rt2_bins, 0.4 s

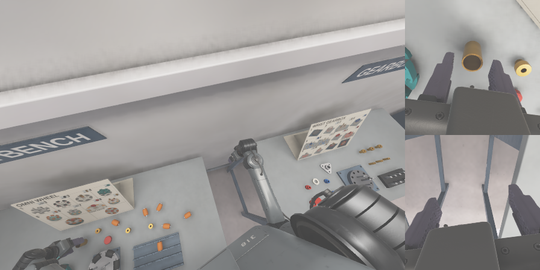R 300 -330 982, 0 0 -100, -3 -100 0, 94. L 345 663 923, 0 1 -100, 27 -96 -1, 50. Base. Camera 212 -30 1809, 36 -21 -91, -50 -87 0

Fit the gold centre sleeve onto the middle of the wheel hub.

0 128 128 128 128 128 128 0 128 128 114 128 128 128 120 128 128 128
